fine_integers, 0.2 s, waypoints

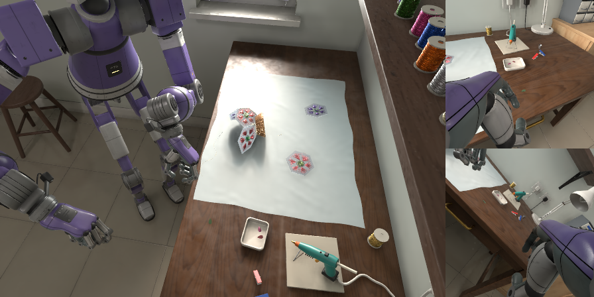R 543 -284 879, 31 -5 -95, 65 74 18, 26, tips 16 18 106, 16 75 108, 7 43 74, -10 40 66. L 486 -17 855, 21 -52 -83, -78 -60 19, 11, tips 17 -28 106, 18 -65 108, 6 -44 74, -10 -40 66. Camera 956 -173 1590, -52 36 -78, 57 82 -1
54269,-28412,87892,10378,26330,989,2569,1619,1849,10649,1632,7489,10776,657,4346,7444,-994,4026,6581,48623,-1735,85503,24210,-11130,5918,1096,1726,-2843,10624,1767,-6523,10813,636,-4356,7394,-986,-4014,6618

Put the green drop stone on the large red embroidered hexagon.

54043,-29962,87493,10411,26315,1003,2576,1664,1838,10624,1635,7494,10772,656,4347,7454,-995,4020,6548,51825,-727,85081,25934,-10537,4731,1072,1724,-2846,10596,1763,-6534,10818,631,-4382,7479,-986,-4013,6670
